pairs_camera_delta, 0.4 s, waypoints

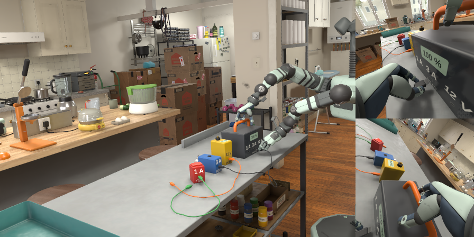R 351 28 1802, 3 100 0, -100 3 7, 44, tips 13 1 105, 13 78 105, 5 37 59, -9 34 55. L 435 156 1775, -39 72 58, 68 -20 71, 5, tips 14 -27 104, 13 -52 105, 5 -38 53, -8 -36 47. Base. Camera 573, -7 -98 -20

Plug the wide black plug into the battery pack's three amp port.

R: position x=+5 y=+19 z=+2 rotation rx=+0.2 ry=+0.0 rz=-1.9 grip=-1 thumb thumb_x=+0 thumb_y=+1 thumb_z=+0 index index_x=+1 index_y=-3 index_z=+0 middle middle_x=+0 middle_y=+0 middle_z=+5 ring ring_x=+1 ring_y=+0 ring_z=+0 | L: position x=-4 y=+1 z=+2 rotation rx=-0.1 ry=+0.2 rz=+0.1 grip=-5 thumb thumb_x=+1 thumb_y=-9 thumb_z=-2 index index_x=+1 index_y=+8 index_z=-3 middle middle_x=+0 middle_y=+0 middle_z=+0 ring ring_x=+0 ring_y=+1 ring_z=+1 | base forward=+0 left=+0 turn_left=+0.0
